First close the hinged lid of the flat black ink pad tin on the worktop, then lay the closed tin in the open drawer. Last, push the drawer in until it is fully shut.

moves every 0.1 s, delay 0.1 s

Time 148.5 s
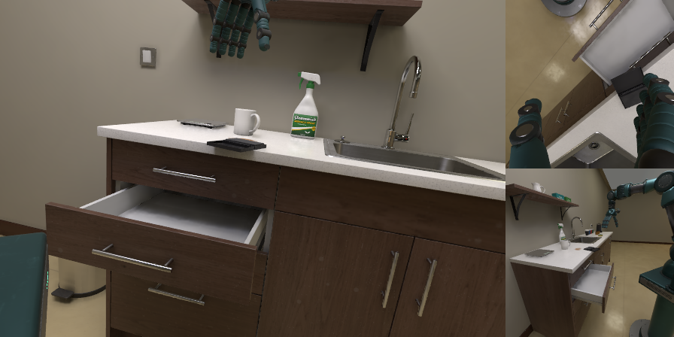C513 R488476413500600500447500585126t500424645i535574647m512574647r488574647l465574647

hold
Ri500503499l500503499
Ri500511495l500511495
Ri500517491l500517491
Ri500521487l500521487
Ri500517489l500517489
Ri500512492l500512492
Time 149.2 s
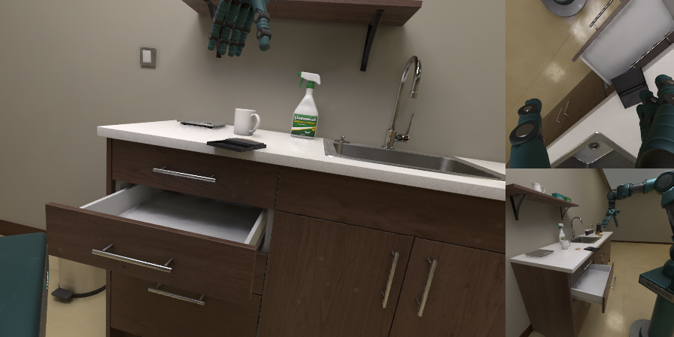C513 R488476413500600500447500585126t500424645i535592637m512574647r488574647l465592637

Ri500508494l500508494
hold
hold
R496505503502498499500t500501500m500499500r500499500
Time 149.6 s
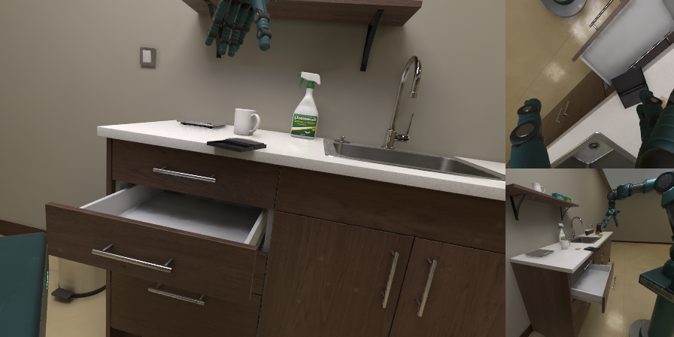C513 R488476413500600500447500585126t500424644i535602629m512574647r488574647l465602629

R489513508505495497500t500507503i500499501m500495502r500495502l500499501
R483520513508493496500t500502500i500500499m500499500r500499500l500500499
R478526518510490495500t500504502i500499500m500497501r500497501l500499500
R476530520512489494500t500510503i500497502m500492502r500492502l500497502
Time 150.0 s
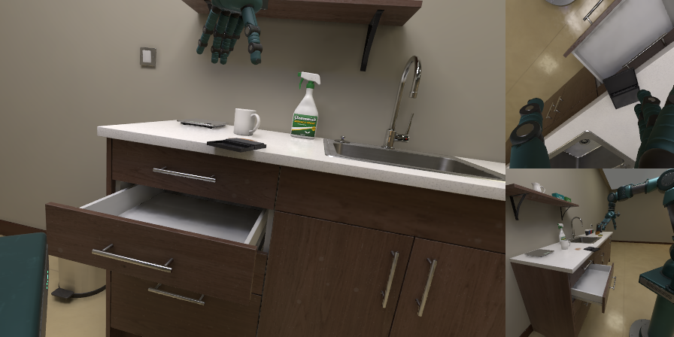C513 R481484419505599510438495578126t500427646i535600631m512571648r488571648l465600631

R475531520513489494500t500499500i500502498m500501500r500501500l500502498
R475531519513489494500t500505502i500503498m500497501r500497501l500503498
R474532520513488494500t500496497i500506495m500504498r500504498l500506495
R475531520513488494500t500501500i500504496m500499500r500499500l500504496
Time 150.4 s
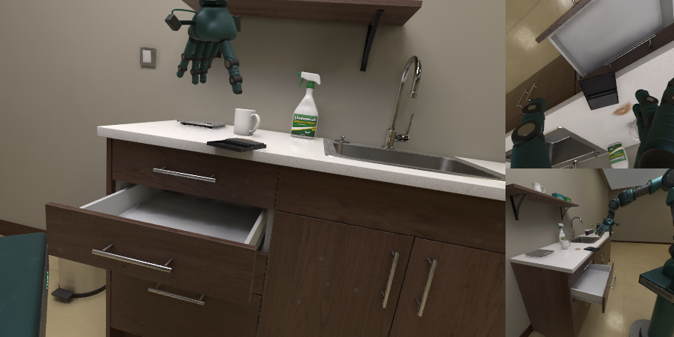C513 R471498428511595529425488566119t500430647i535600632m512568648r488568648l465600632

R475531520512488494500t500506502i500499501m500495501r500495501l500499501
R476532520512489494500t500496498i500502498m500502499r500502499l500502498
R478534521513489494500t500496498
R484535520511490494500m500505498r500505498
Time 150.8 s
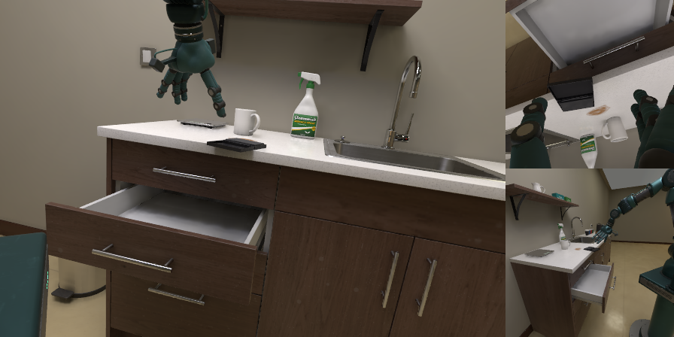C513 R461511438513587547415486550121t500430646i535601630m512569648r488569648l465601630

R490535518509492495500
R497530514507494497500
R501524511504496498500
R503515507502498499500
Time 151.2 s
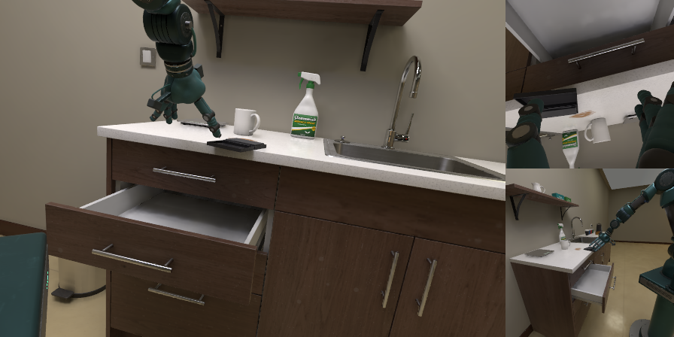C513 R459524444513581557410487541126t500427645i535601631m512571647r488571647l465601631

hold
hold
R500500500
hold
R500505500503499499500
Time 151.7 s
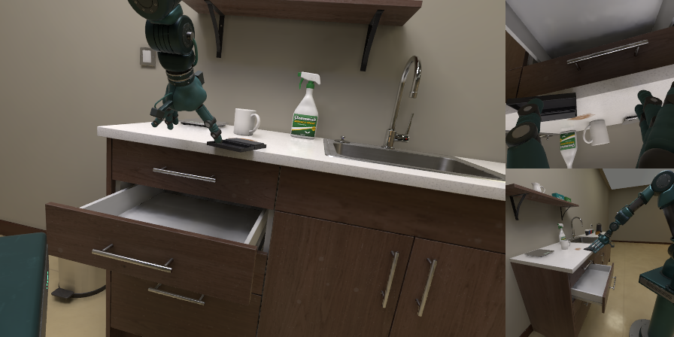C513 R459526445513581558409486540126t500427645i535601631m512571647r488571647l465601631

R500513499508498497500
R500522498512496495500
R500527498515495494500
R502524501516496494500
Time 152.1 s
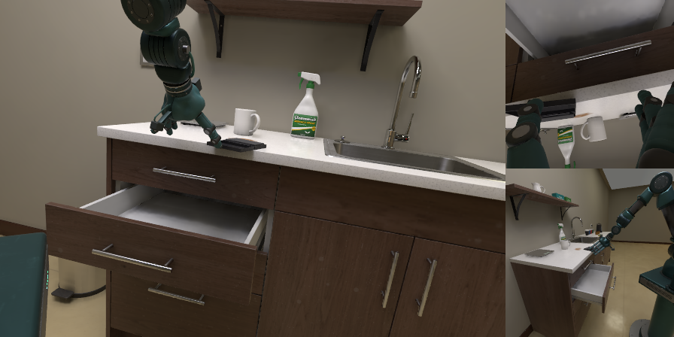C513 R459532445515572568407487534126t500427645i535601631m512571647r488571647l465601631

R505518508515498494500
R507506511507499497500
R506495510497499500500
R504485507489500503500
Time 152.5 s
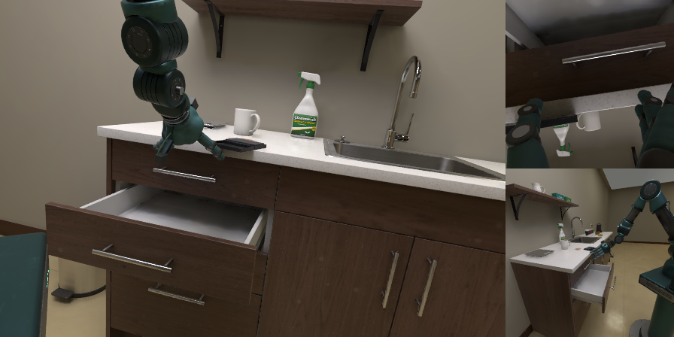C513 R461538448516560578405488529126t500427645i535601631m512571647r488571647l465601631

R502481505484501504500
R502479505482502505500
R502481507481503505500
R503481509482504505500
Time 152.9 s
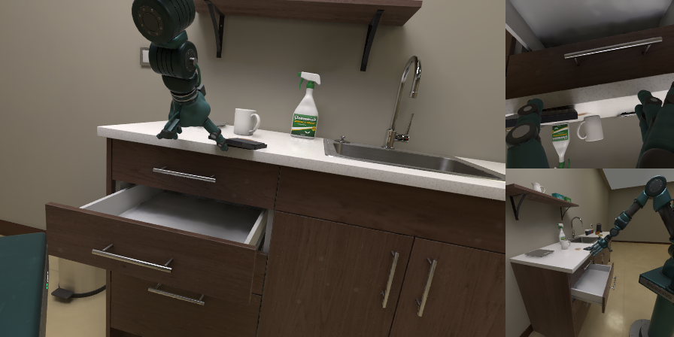C513 R463530450513577562406489534126t500427645i535601631m512571647r488571647l465601631

R504481510484504504500
R506481512488504504500
R507482514493504502500
R510482517497504501500
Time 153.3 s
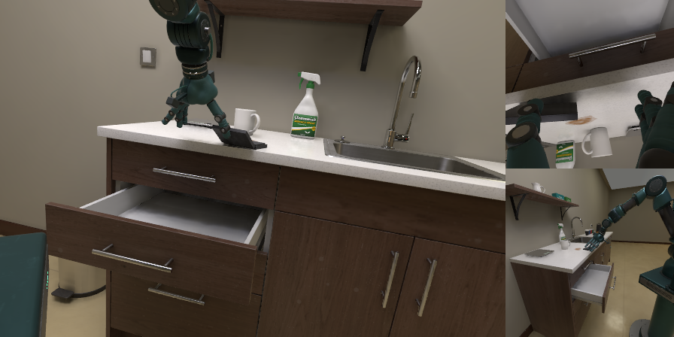C513 R465522455511589544409491541126t500427645i535601631m512571647r488571647l465601631

R512482521499504501500
R515485525498505501500
R517490527497505501500
R519497527497505501500
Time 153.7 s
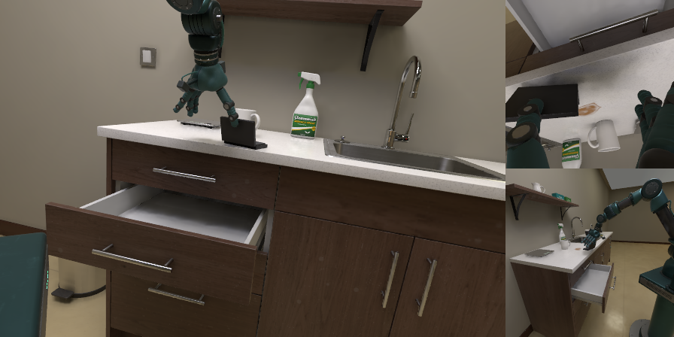C513 R470515464512591540412491547126t500427645i535601631m512571647r488571647l465601631

R520503528497506501500
R519509527497506501500
R518515526496505502500
R516519520496504502500
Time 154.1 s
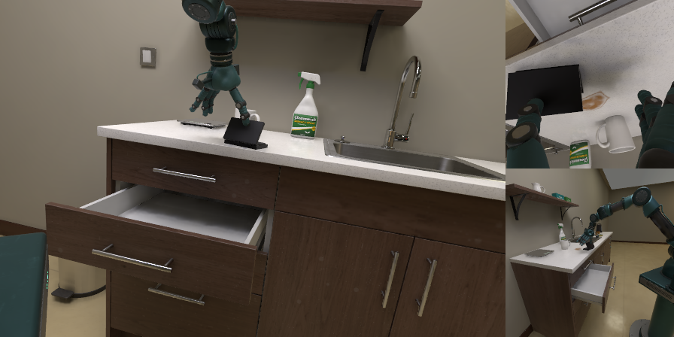C513 R479517475513593534417492555126t500427645i535601631m512571647r488571647l465601631

R513521515497502502500
R509519509498501501500
R506517505
R502513502500500500500
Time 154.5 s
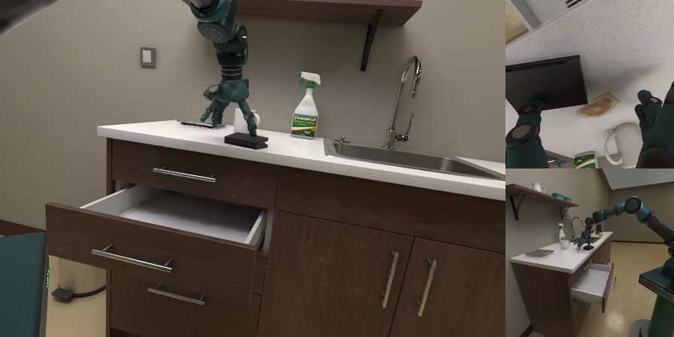C513 R484525481512595529419492558126t500426644i535601631m512571647r488571647l465601631

R501515501
R500514500
Rt500504501
Rt500506502
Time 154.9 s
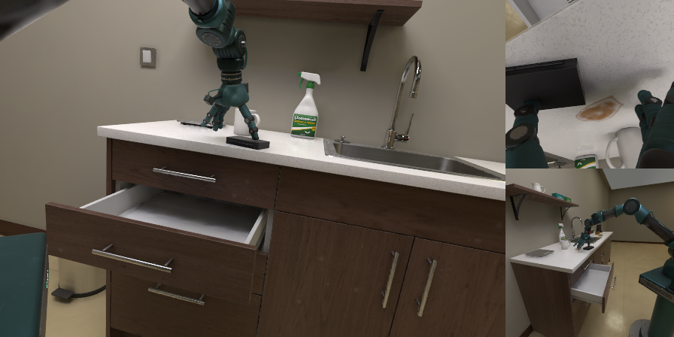C513 R484527481515595528419495558126t500422643i535601631m512571647r488571647l465601631

R501511498501500504500t500507503
Rt500508503
Rt500509504
R502504498502500505500t500508504m500501500r500501500
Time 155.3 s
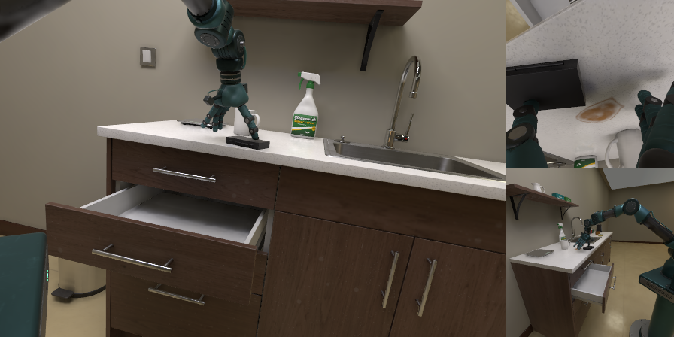C513 R484527481515595527418497558126t500422642i535601631m512571647r488571647l465601631

R504494496501499505500t500509504
R512491489497498505500t500508504
R521494481492496505500t500504502
R524501478490495504500t500498499
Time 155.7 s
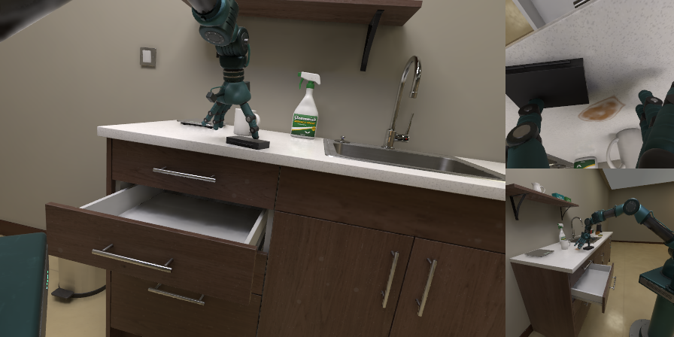C513 R487525478511597524417496556125t500429646i535601631m512572647r488572647l465601631

R520504481491495503500t500496498
R512507488494496502500
R506512494t500498499i500502498l500502498
R501515499t500503499m500496500r500496500
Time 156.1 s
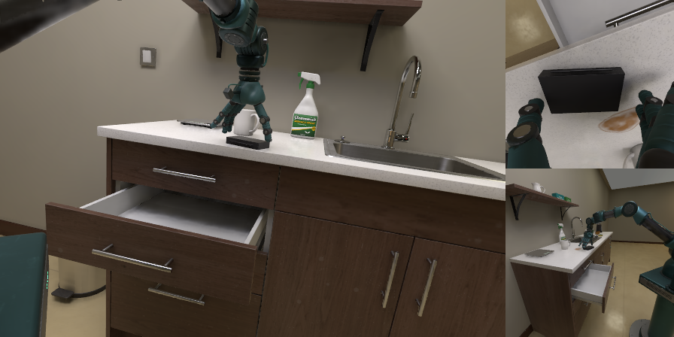C513 R494527471506599513414498550126t500427645i535601631m512572647r488572647l465601631

R500514500t500507500m500492500r500492500
R500511500t500509500m500490500r500490500
Rt500510500m500490500r500490500
R499504500t500510500m500495500r500495500
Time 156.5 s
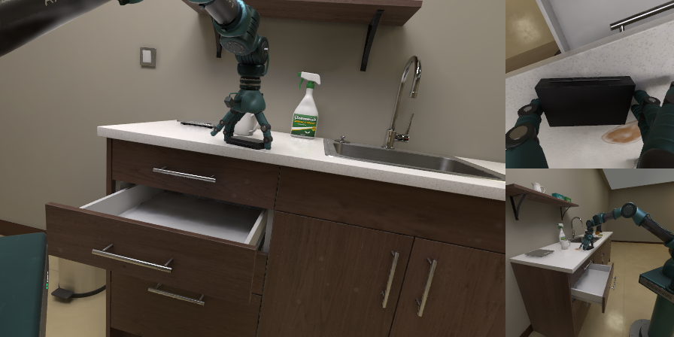C513 R495532470506599513414499551115t500431644i535600631m512565646r488563647l465600631

Rt500511501m500494501r500496500
Rm500493501r500495500
Rt500498501r500500499
hold
